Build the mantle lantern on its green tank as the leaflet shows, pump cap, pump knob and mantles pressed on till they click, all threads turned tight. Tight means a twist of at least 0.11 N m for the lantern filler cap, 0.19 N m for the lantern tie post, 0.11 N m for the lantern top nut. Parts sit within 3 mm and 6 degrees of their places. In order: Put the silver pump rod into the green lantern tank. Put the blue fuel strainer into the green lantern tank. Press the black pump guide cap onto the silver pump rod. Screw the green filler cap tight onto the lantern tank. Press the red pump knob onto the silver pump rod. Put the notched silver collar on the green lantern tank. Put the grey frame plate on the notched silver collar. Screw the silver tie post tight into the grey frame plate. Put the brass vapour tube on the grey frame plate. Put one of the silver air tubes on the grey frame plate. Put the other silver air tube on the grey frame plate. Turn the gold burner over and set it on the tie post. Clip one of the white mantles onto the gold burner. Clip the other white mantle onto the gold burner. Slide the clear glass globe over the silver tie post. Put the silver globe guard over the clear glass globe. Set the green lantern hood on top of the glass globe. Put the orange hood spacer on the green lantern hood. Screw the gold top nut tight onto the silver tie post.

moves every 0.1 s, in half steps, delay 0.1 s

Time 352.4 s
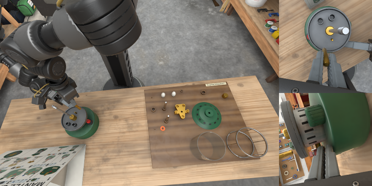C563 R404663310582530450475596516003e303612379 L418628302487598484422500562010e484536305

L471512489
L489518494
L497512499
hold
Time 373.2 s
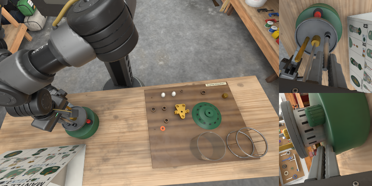C563 R404663310582530450475596516003e303612379 L414628286481598507468500405011e481541305

hold
hold
hold
L500504500
L500508500
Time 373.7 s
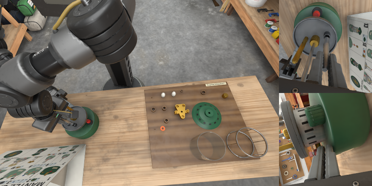C563 R404663310582530450475595516003e303612379 L414630286480598506468500405011e481542305

L500510500
L500510500
L500510500
L499510498
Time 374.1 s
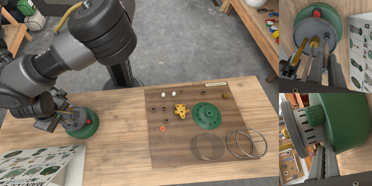C563 R404663310582530450475595516003e303612379 L414631286480598506468500405011e481543304

L499514498
L500518500
L500520500
L500516500
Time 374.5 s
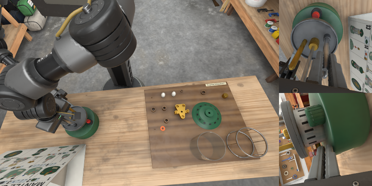C563 R404663310582530450475595516003e303612379 L414634286480598506468500405011e480545304

L500510500
hold
hold
L502504499500502500540
